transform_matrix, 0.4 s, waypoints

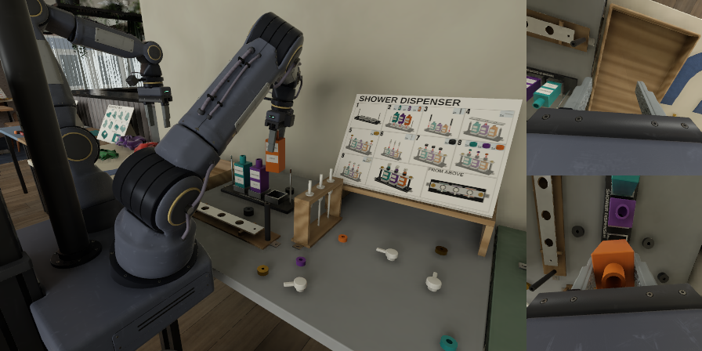R 570 -55 209, -3 17 -99, 98 20 0, 50. L 372 300 280, 0 0 -100, -19 98 0, 66. Base. Camera -163 -608 444, 72 60 -35, 63 -77 -2
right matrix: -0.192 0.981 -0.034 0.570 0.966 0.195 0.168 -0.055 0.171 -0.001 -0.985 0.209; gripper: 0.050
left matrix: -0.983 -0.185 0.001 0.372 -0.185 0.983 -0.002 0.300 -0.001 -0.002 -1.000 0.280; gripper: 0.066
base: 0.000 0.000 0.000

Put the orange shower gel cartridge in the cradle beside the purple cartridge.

right matrix: 0.000 1.000 0.001 0.574 0.986 0.000 0.168 -0.052 0.168 0.001 -0.986 0.148; gripper: 0.039
left matrix: -0.983 -0.185 0.001 0.372 -0.185 0.983 -0.001 0.300 0.000 -0.001 -1.000 0.281
